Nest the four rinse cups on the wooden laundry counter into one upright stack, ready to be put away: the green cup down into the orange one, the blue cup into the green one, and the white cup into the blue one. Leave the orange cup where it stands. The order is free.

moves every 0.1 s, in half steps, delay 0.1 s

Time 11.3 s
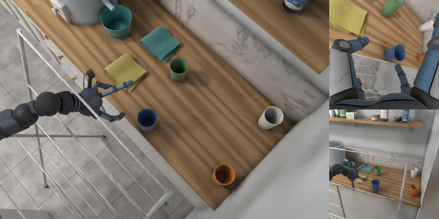C571 R467750340568567530540500408094t500445647i614500629m500555647r386500629e365713294

B519457501
B522449501
B524444501
B524444501
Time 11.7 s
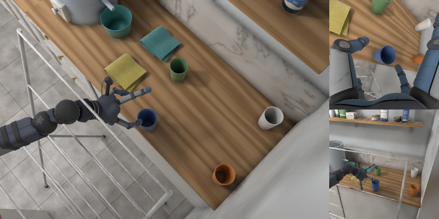C571 R486750332568567530541500409094t500445647i614500629m500555647r386500629e386713285

B523447501
B519454501
B515464501
B510477501
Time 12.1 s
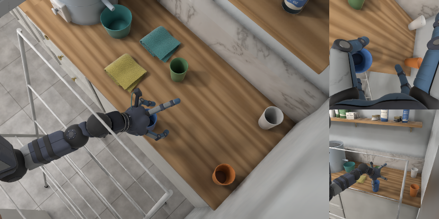C571 R508750323568567530541500409094t500445647i614500629m500555647r386500629e406713276

B505491500
hold
hold
hold
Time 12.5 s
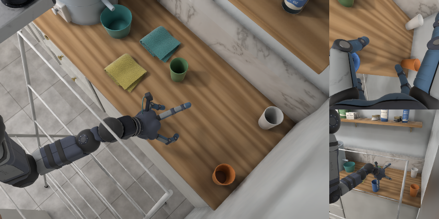C571 R512750322567567530541500409094t500445647i614500629m500555647r386500629e409713276

hold
hold
R470508504500494502500
R438514507498490504500
